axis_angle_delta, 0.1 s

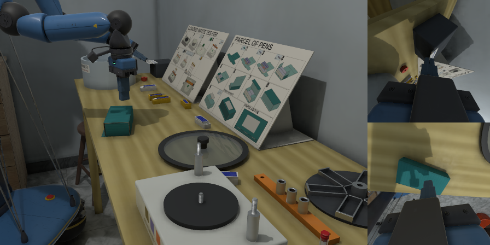R 622 -161 108, 0 -1 -100, 72 -69 0, 0. L 470 585 88, 87 -14 -47, 49 30 82, 0. Base. Camera 991 -1143 413, -17 92 -36, 98 17 -1

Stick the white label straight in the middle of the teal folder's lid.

right position: 0.0 0.0 0.0
left position: 0.1 0.1 0.0; rotation: 0.83 0.52 0.20 1.4; gripper: 0.0
base: 0.0 0.0 0.0
